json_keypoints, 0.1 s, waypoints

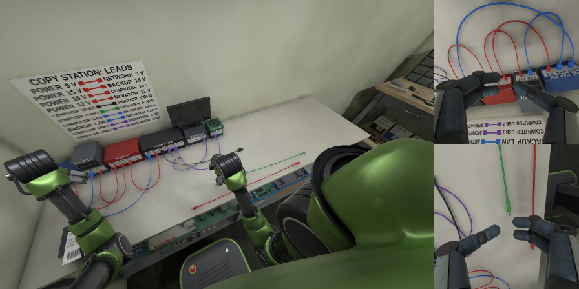R 412 -173 944, 4 4 -100, -100 6 -4, 18, tips 0 -18 130, 12 17 130, -12 17 131. L 585 380 1046, 27 -12 -95, 39 92 0, 19, tips 0 19 129, 12 -17 130, -12 -18 131. Base. Head -24 50. Camera 104 -30 1601, 58 -26 -77, -41 -91 0
{"right": {"points": [407.0, -177.2, 1064.1, 430.9, -173.7, 945.0, 392.6, -171.4, 943.6], "thumb": [0.0, -18.3, 129.7], "index": [11.5, 17.4, 130.4], "middle": [-11.5, 17.2, 130.7]}, "left": {"points": [552.1, 394.0, 1160.8, 592.8, 398.3, 1046.3, 577.4, 362.0, 1046.2], "thumb": [0.0, 18.9, 129.4], "index": [11.5, -17.3, 130.4], "middle": [-11.5, -18.0, 130.7]}, "base": [0.0, 0.0, 0.000], "head": [-0.420, 0.874]}

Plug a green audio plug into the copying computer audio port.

{"right": {"points": [406.1, -181.4, 1027.6, 430.0, -177.7, 908.5, 391.4, -175.4, 907.1], "thumb": [0.0, -18.3, 130.0], "index": [11.5, 17.4, 130.9], "middle": [-11.5, 17.4, 130.9]}, "left": {"points": [551.9, 393.9, 1161.1, 592.5, 397.8, 1046.6, 577.2, 361.6, 1046.7], "thumb": [0.0, 19.5, 129.8], "index": [11.5, -18.0, 130.5], "middle": [-11.5, -18.1, 130.8]}, "base": [0.1, 0.7, 0.000]}
